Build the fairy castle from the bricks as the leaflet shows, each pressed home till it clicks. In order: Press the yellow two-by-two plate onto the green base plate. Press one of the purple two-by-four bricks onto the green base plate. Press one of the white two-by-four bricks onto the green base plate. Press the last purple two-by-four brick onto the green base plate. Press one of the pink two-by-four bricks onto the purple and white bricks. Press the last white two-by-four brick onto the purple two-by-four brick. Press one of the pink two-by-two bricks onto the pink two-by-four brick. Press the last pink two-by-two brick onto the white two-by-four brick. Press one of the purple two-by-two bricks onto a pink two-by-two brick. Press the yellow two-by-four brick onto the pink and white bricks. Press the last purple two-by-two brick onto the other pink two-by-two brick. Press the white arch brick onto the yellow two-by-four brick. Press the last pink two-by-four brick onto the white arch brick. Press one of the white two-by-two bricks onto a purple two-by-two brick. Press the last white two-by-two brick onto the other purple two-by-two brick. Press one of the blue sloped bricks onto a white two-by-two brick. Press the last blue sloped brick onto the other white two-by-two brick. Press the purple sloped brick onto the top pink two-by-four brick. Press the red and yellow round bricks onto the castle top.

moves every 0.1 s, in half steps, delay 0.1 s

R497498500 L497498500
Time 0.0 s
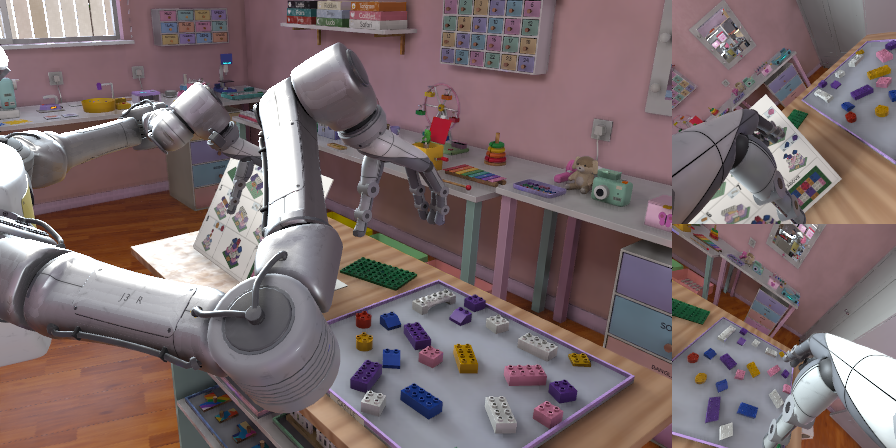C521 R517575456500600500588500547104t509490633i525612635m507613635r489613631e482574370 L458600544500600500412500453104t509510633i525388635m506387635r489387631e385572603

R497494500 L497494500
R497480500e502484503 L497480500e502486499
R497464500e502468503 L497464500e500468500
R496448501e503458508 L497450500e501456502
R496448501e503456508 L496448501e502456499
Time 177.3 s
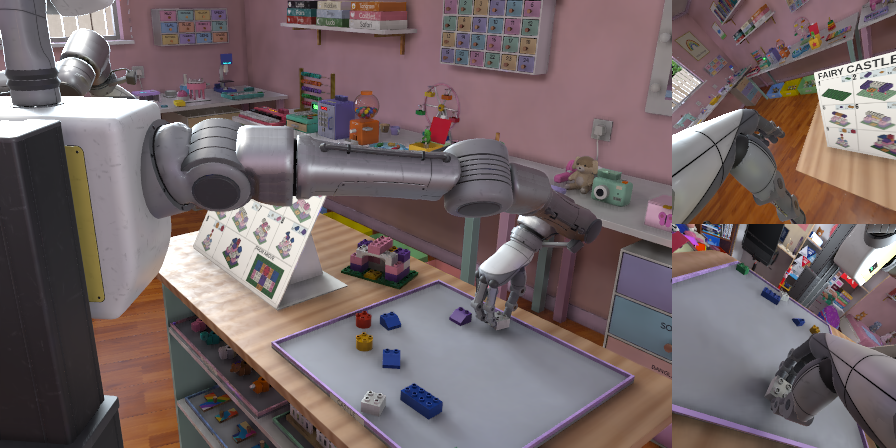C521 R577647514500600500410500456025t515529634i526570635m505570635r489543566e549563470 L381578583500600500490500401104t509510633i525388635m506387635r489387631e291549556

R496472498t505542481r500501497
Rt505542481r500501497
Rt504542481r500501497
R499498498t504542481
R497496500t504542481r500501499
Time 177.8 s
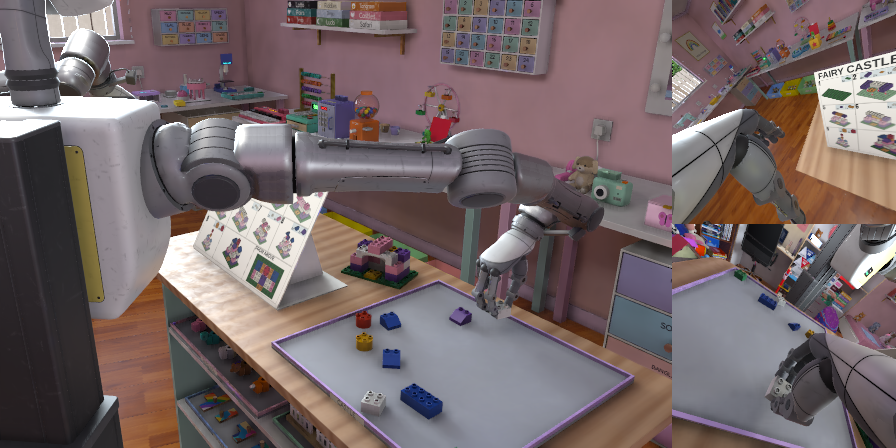C521 R577642514500600500410500456025t515529634i526570635m505570635r489545562e550560469 L381578583500600500490500401104t509510633i525388635m506387635r489387631e291549556

R494486502t504542481r500501499
R487474510500498500500t504542481
R472460529500492500500t504542481
R456454551500488500500t504542481
R444454568500486500500t504542481
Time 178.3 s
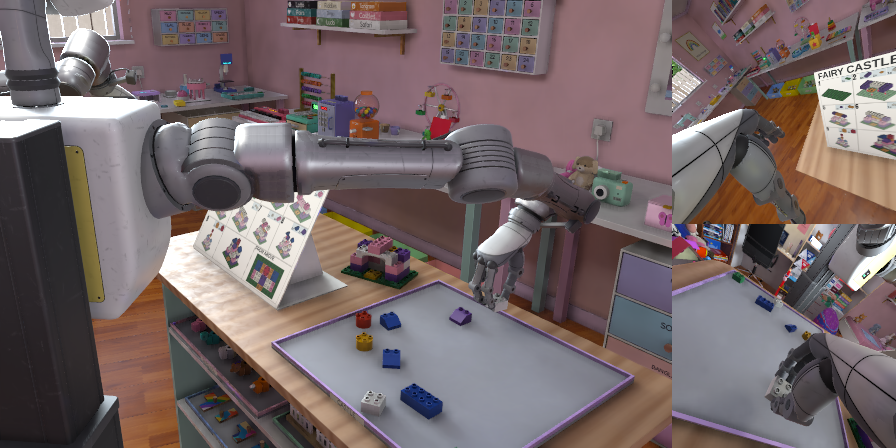C521 R575638517500600500411500454025t515529634i526570635m505570635r489546560e550557469 L381578583500600500490500401104t509510633i525388635m506387635r489387631e291549556

R434460578500484500500t504542481
R430466580500484500500t504542481
R430468580500482500500t504542481
R430468580500482500500t504542481
R429468582500482500500t504542481
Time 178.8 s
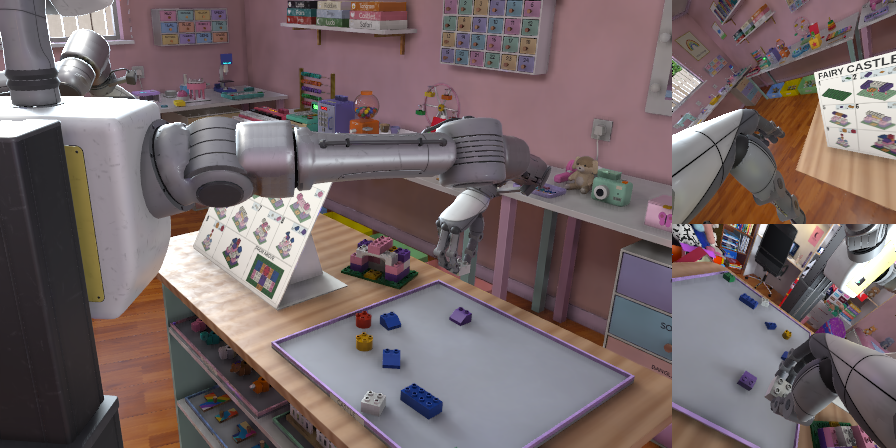C521 R559628537500600500419500441025t515529634i526570635m505570635r489546560e548557480 L381578583500600500490500401104t509510633i525388635m506387635r489387631e291549556

R429474582501484502500t504542481
R430480583501484502500t503542482
R430488583500482500500t503542482
R428494584500482500500t503542481e453506593
R426498584502482499500t503542481e448500597
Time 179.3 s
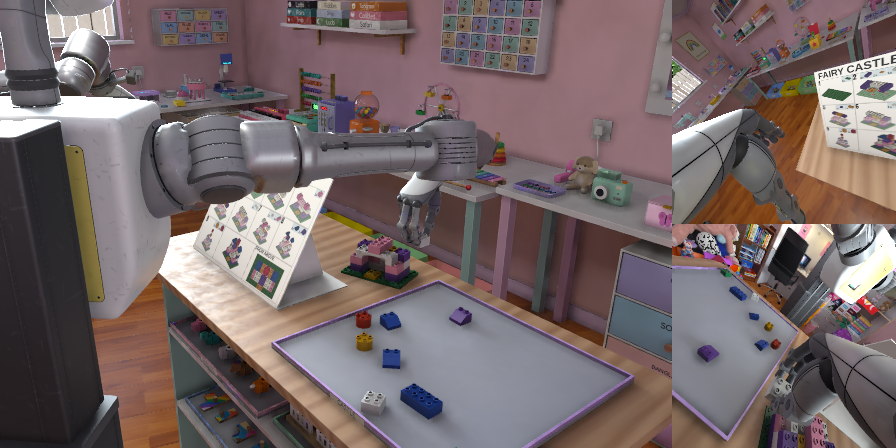C521 R541622559500600500429499429025t515529634i526570635m505570635r489546560e541560500 L381578583500600500490500401104t509510633i525388635m506387635r489387631e291549556

R426498584502482499500t503542481
R430506580502482499500t503542481
R435512577502484499500t503542481
R444518565502486499500t503542481
R455520549502490499500t503542481
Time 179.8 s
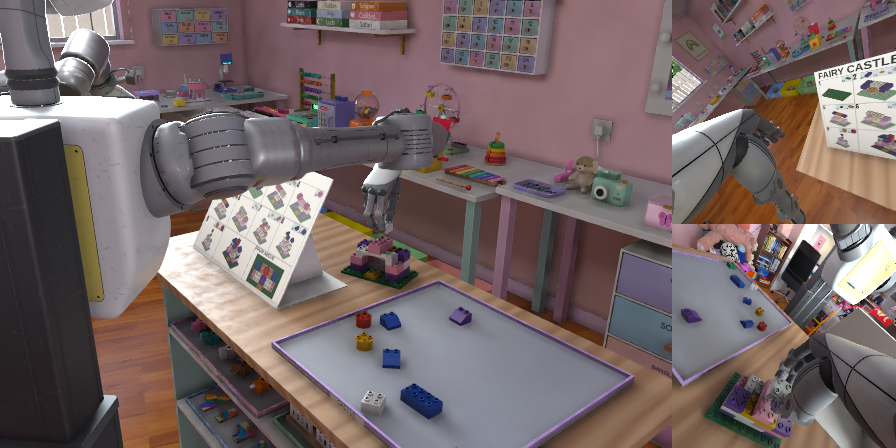C521 R523624582500600499441499419025t515529634i526570635m505570635r489546560e525562523 L381578583500600500490500401104t509510633i525388635m506387635r489387631e291549556

R469516531502492499500t503542481
R482510516t503542481
R491504504t503542481
R496500501t503542481
Rt503542481
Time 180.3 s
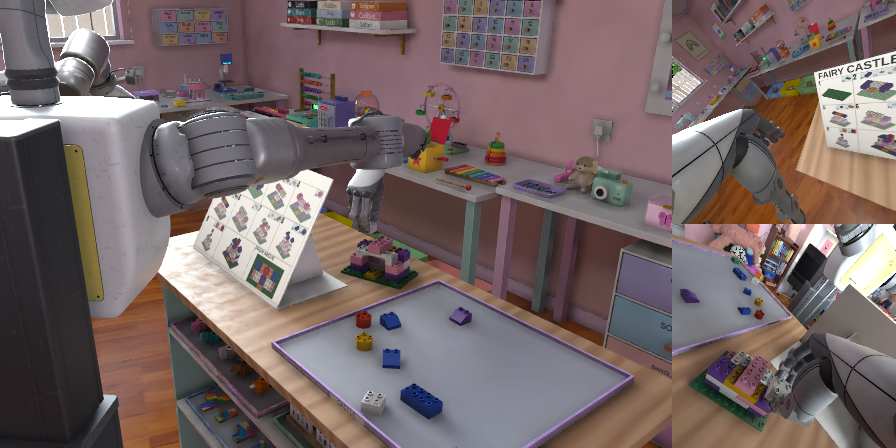C521 R516628590500600500446500416025t515529634i526570635m505570635r489546560e515564533 L381578583500600500490500401104t509510633i525388635m506387635r489387631e291549556

Rt502542481
Rt502542481
Rt502542481
Rt502542481
Rt502542481
R496498495t502542481
R495496494t502542481
Rt502542481i496478491
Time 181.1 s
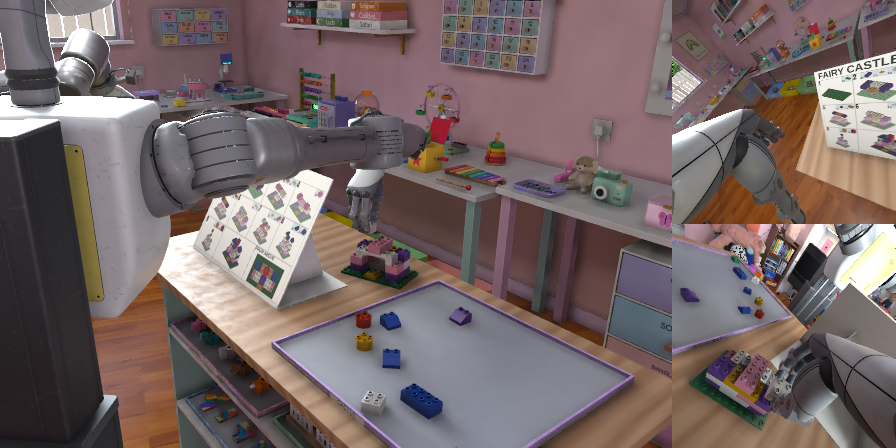C521 R515628590500600500446500416025t515529634i526570635m505570635r489546560e515565533 L381578583500600500490500401104t509510633i525388635m506387635r489387631e291549556

R499496496t502542481
Rt502542481
R498498497t502542482m501480491
R496504495t502542482
R496516495t501542481i498478492
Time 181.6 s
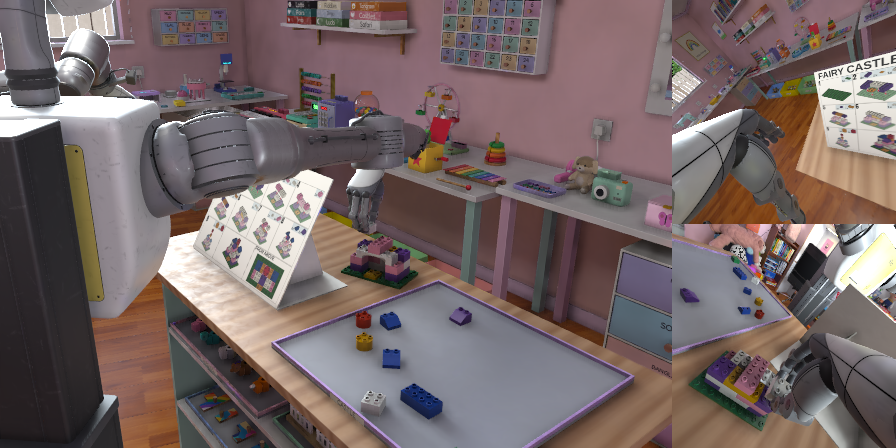C521 R516628590500600500446500416025t515529634i524570635m506570635r489546560e515564532 L381578583500600500490500401104t509510633i525388635m506387635r489387631e291549556

R496524495t501542481
R496524495t501542481
R496518495t501542481m498480491
R498512497t501542481
R498506497t501542481
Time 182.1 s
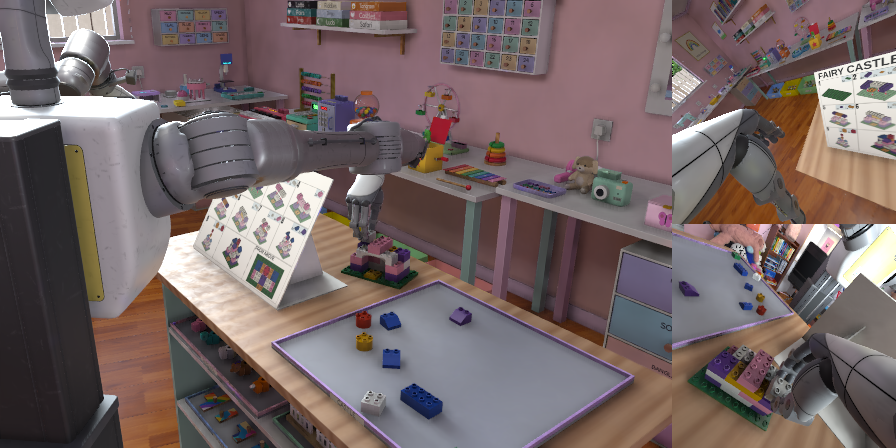C521 R515634590500600500446500416025t515529634i525570635m508570635r489546560e514567533 L381578583500600500490500401104t509510633i525388635m506387635r489387631e291549556

Rt501542481
Rt501542481
Rt501542481
Rt501542481
R498498497t501542481
R498494497t501542481
Rt501542481
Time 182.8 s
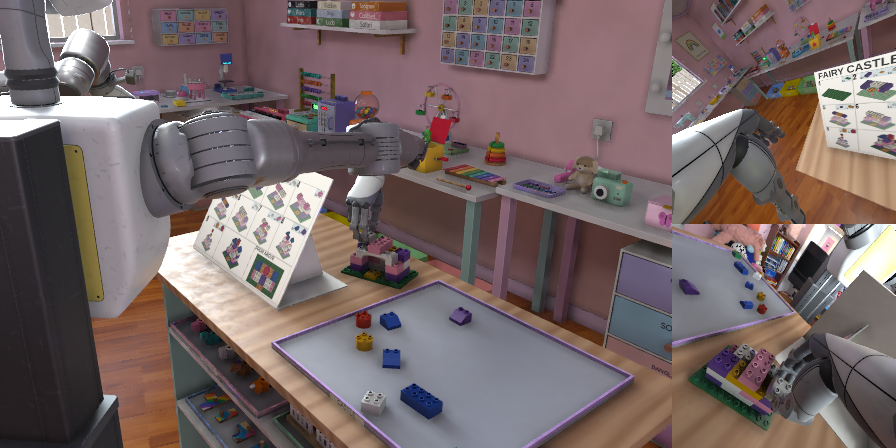C521 R515634590500600500446500416025t515529634i525570635m508570635r489546560e514568533 L381578583500600500490500401104t509510633i525388635m506387635r489387631e291549556

R495494496t501542481
R495502496t501542481
R495514496t501542481
R496522495t501542481
R498526497t501542481
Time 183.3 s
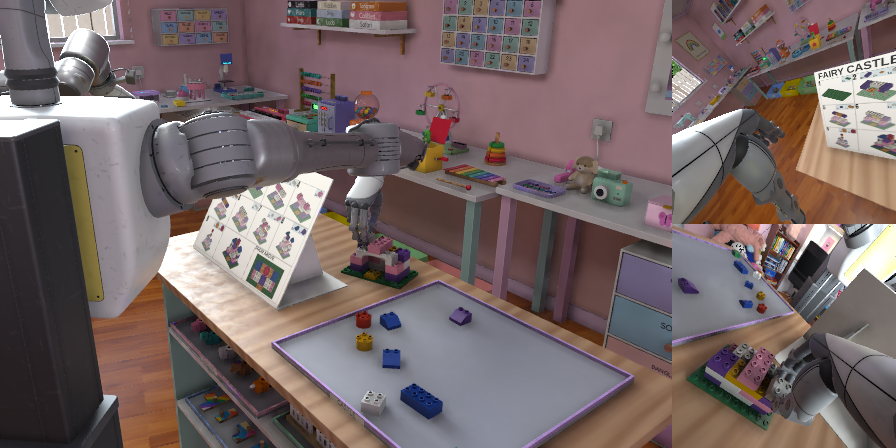C521 R515635590500600500446500416025t515529634i525570635m508570635r489546560e514568533 L380578583500600500490500401104t509510633i525388635m506387635r489387631e291549556

R498524497t501542481
R498524497t505542481m498479491
Rt505543481
Rt505543481i498480493
Rt505543481
R498516497t502523493i499489497m498489496
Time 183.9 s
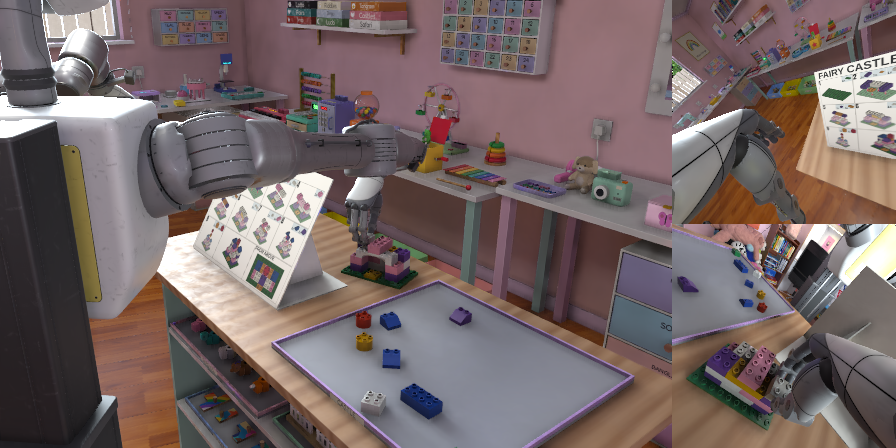C521 R515636590500600500446500416025t515528634i525570635m508569634r489546560e513569534 L380578583500600500490500401104t509510633i525388635m506387635r489387631e291549556

R498504497t500499500i499500500m500499500
R498500497m500501500
R498500497i499501500
Rt500500499
Rt500500499i500501500m500501500
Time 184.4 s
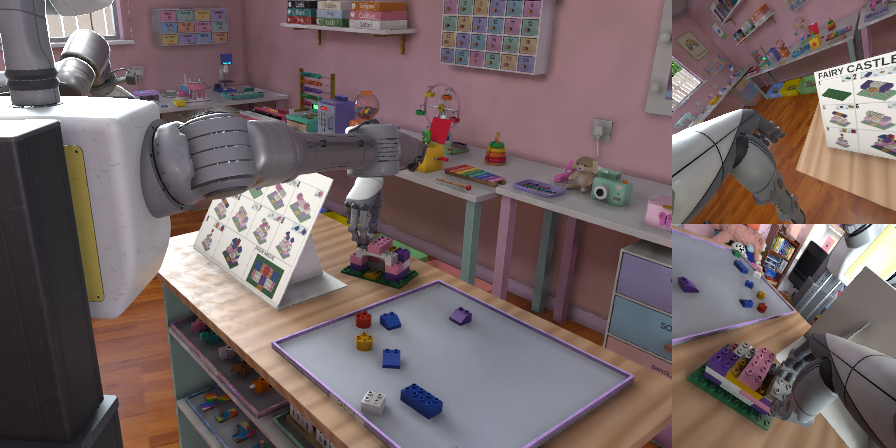C521 R515636590500600500446500416029t515526634i525571635m508571635r489546560e514569533 L381578583500600500490500401104t509510633i525388635m506387635r489387631e291549556

R498490497t499496500i500505500m500505500r500500501
R498478497t499493500i500511500m500510500r500498505
R500460493t499491500i501513500m499512500r500499506
R502444483501502502500t499494501r500499506
R510444460501510502500m499505501r500499506
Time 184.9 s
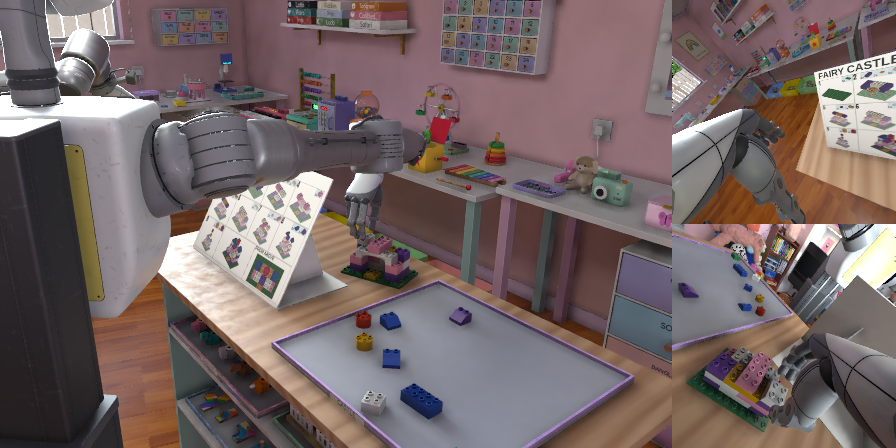C521 R515630589500600500446500416049t513518633i525583635m507582635r489545565e515566532 L381578583500600500490500401104t509510633i525388635m506387635r489387631e291549556

R518458428500520500500i500500501r500499505
R527474404498528501500
R532486390498530501500
R530494384498532501500
R526498382500534503500
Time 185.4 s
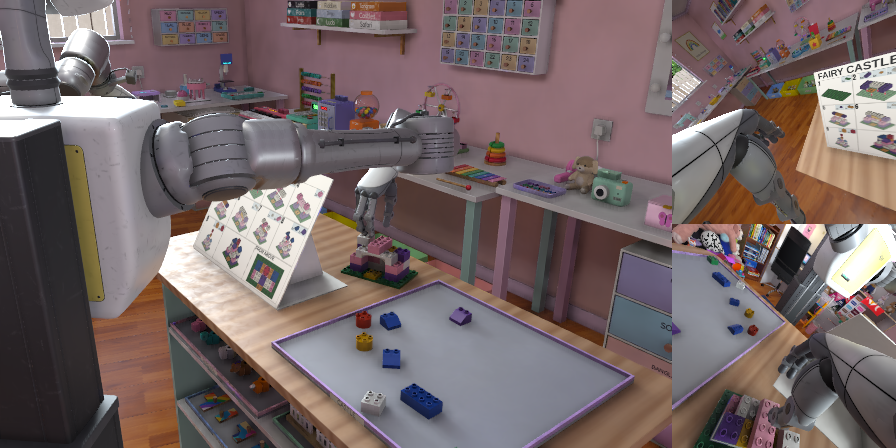C521 R521622569501600501430501428053t513516634i526585636m507586636r489544571e535560510 L381578583500600500490500401104t509510633i525388635m506387635r489387631e291549556

R523500385500534503500
R522504383498534501500
R517510384498534501500
R512512383500534503500
R508514381500534503500
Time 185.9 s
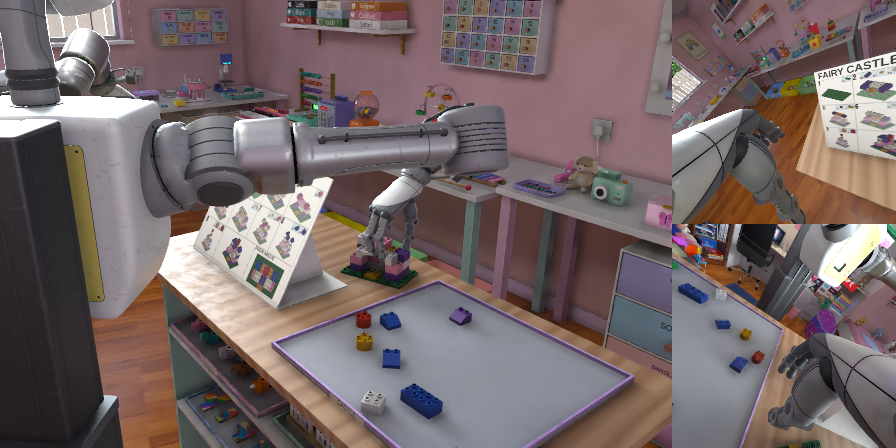C521 R527624539501600501412501452053t513516634i526585636m507586636r489544571e548551477 L381578583500600500490500401104t509510633i525388635m506387635r489387631e291549556

R505514381500534503500
R499514383500534503500
R493514382498534501500
R486514382498534501500
R482512383500534500500
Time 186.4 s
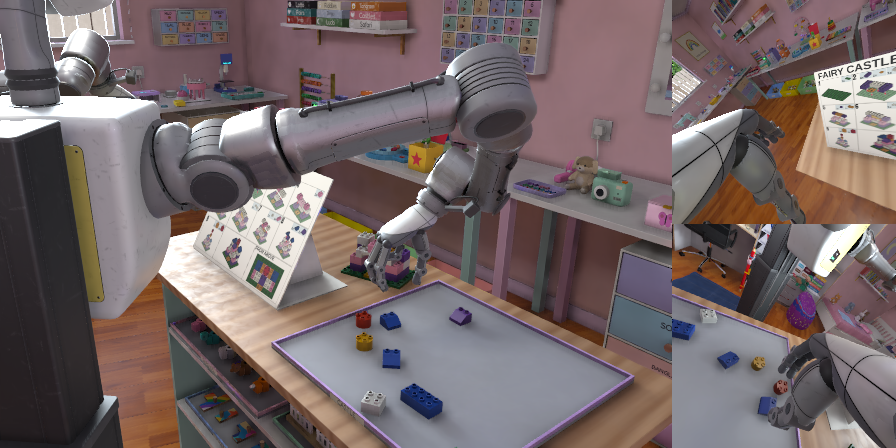C521 R527628509500600500402500481053t513516634i526585636m507586636r489544571e547529452 L381578583500600500490500401104t509510633i525388635m506387635r489387631e291549556

R479512383500534500500e462418456
R475512384500534500500
R470514387501532502500
R467514387500532500500
R464516389500530500500
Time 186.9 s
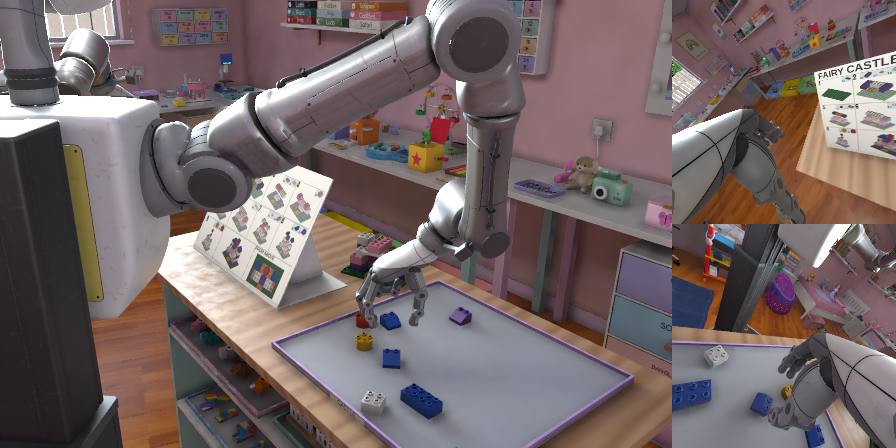C521 R521632479500600500401500512053t513516634i526585636m507586636r489544571e537508441 L381578583500600500490500401104t509510633i525388635m506387635r489387631e291549556

R463524395500530500500
R464530407498526501500
R471532422498522501500
R478526444500516500500
R485518464499510498500
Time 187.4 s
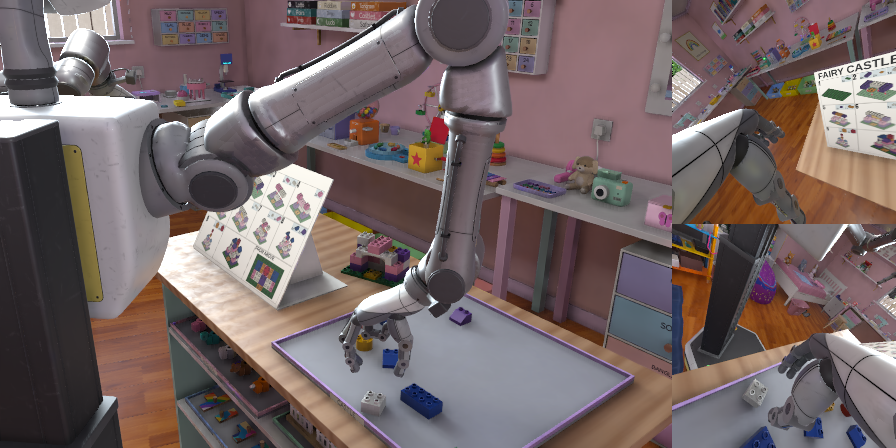C521 R513639455500600500406499535053t513516634i526585636m507586636r489544571e533504433 L381578583500600500490500401104t509510633i525388635m506387635r489387631e291549556

R490508480
R496502491
R498500497500500500500
hold
hold
hold
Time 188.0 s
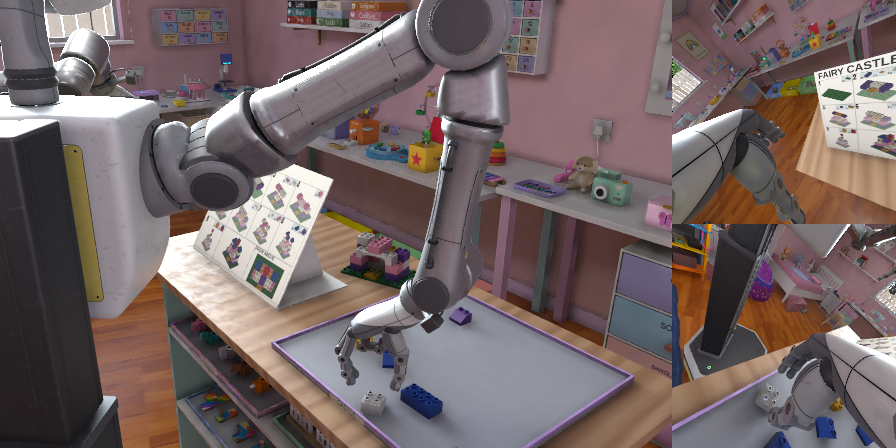C521 R511641452500600500407500538053t513516634i526585636m507586636r489544571e533506432 L381578583500600500490500401104t509510633i525388635m506387635r489387631e291549556

hold
hold
R497500500
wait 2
R499498498
hold
R499500498t500502500i500497500m500498500
R499512498500502500500t501506500i500494500m500494500
R500526497500504500500i500494500
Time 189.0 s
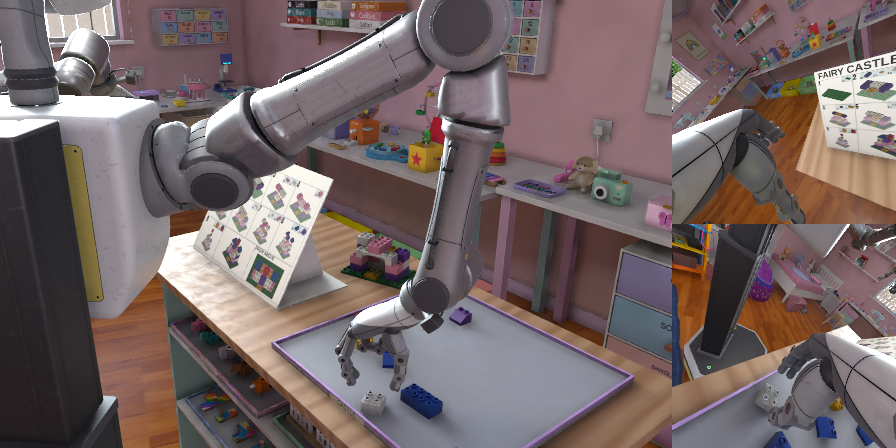C521 R511641452500600500408500538050t513517634i526583636m507584636r489544571e533506432 L381578583500600500490500401104t509510633i525388635m506387635r489387631e291549556

R500534497t501505500i500493500m500494500
R499534498t501505500i500493500m500494500
R499524498i500493500m500494500
R498514497t501504500i500493500m500494500
Rt501505500i500493500m500494500
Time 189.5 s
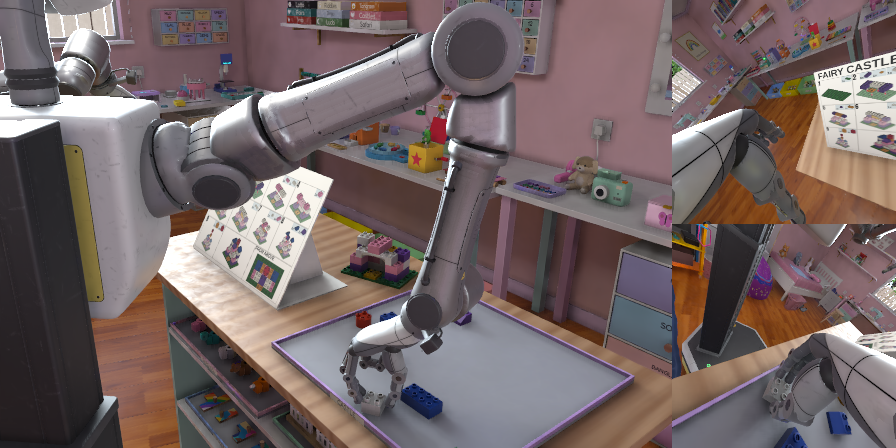C521 R512649452500600500408500540032t514525634i526572636m507574636r489544571e538513434 L381578583500600500490500401104t509510633i525388635m506387635r489387631e291549556

Rt501505500i500498500m500494500
Rt500500499i500499499m500494500
Rt502517496i499489497m500492497r500500499
Rt504534488i497481493m499485492r500500497
Rt506547480i496476491m499480489
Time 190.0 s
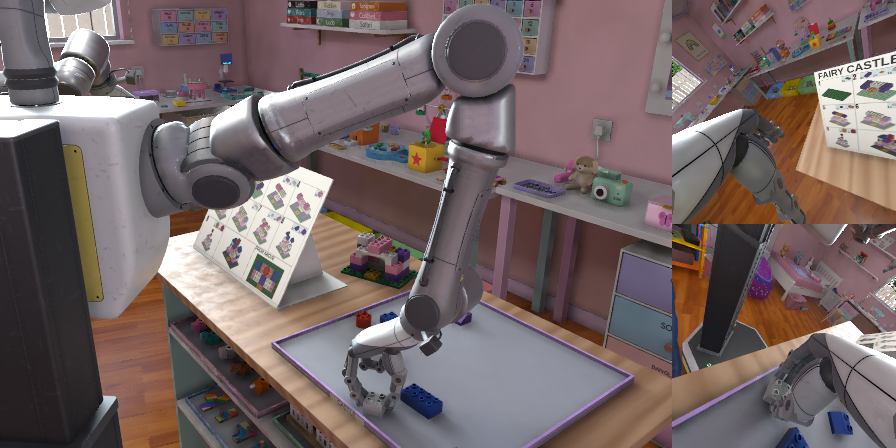C521 R512650452500600500408500540027t514526634i526568636m507569636r489544570e538514434 L381578583500600500490500401104t509510633i525388635m506387635r489387631e291549556

Rt506546480r500500497
R497494500t506545480i497476491r500500497
R497484500t506545480r500500497
R499472498t506545480r500500497
R499464498t506545480r500501497
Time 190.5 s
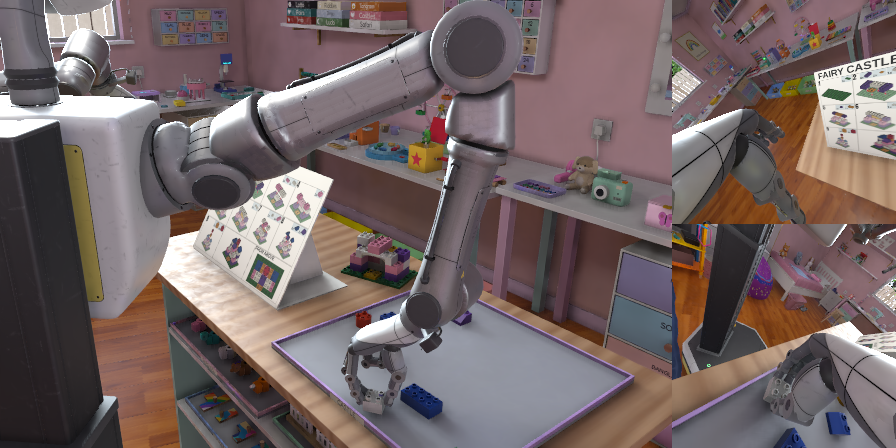C521 R512648452500600500408500540025t515527634i528567636m508569635r489544565e538513434 L381578583500600500490500401104t509510633i525388635m506387635r489387631e291549556

R498462497t506545480r500501497
R496474498t506545479r500501497
Rt506545479r500501498
R499498498t506545480
Rt506544480r500501499
